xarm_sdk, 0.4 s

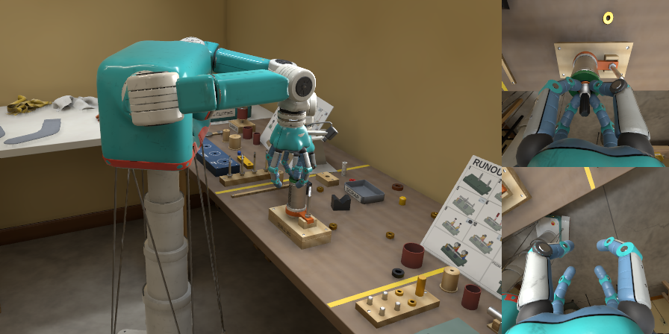R 388 -413 320, 0 1 -100, -61 -79 -1, 47, tips 0 -31 123, 31 0 123, 0 30 124, -32 0 123. L 417 -51 179, -1 0 -100, 97 -24 -1, 18, tips 0 17 122, 17 0 122, 0 -15 121, -14 0 121. Base. Camera 387 -1464 771, -7 92 -38, 100 9 3
right.set_servo_cartesian([388.2, -413.2, 319.8, -179.7, 0.6, -37.4])
right.set_gripper_position(318)
right.move_thumb(0.0, -30.6, 123.0)
right.move_index(31.0, 0.0, 123.4)
right.move_middle(0.0, 29.9, 123.5)
right.move_ring(-31.6, 0.0, 122.8)
left.set_servo_cartesian([417.2, -51.3, 178.6, -179.5, -0.1, 76.0])
left.set_gripper_position(120)
left.move_thumb(0.0, 16.6, 121.9)
left.move_index(16.8, 0.0, 122.0)
left.move_middle(0.0, -14.5, 121.3)
left.move_ring(-14.1, 0.0, 121.3)
base.move(0.0, 0.0, 0.0)

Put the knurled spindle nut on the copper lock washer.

right.set_servo_cartesian([424.7, -439.9, 320.1, -179.6, 0.4, -28.8])
right.set_gripper_position(262)
right.move_thumb(0.0, -26.6, 123.0)
right.move_index(27.2, 0.0, 123.4)
right.move_middle(0.0, 27.2, 123.5)
right.move_ring(-27.2, 0.0, 122.8)
left.set_servo_cartesian([416.1, -44.3, 235.7, -179.5, -0.1, 75.0])
left.set_gripper_position(221)
left.move_thumb(0.0, 23.0, 123.8)
left.move_index(22.8, 0.0, 123.5)
left.move_middle(0.0, -23.5, 123.3)
left.move_ring(-23.2, 0.0, 123.5)
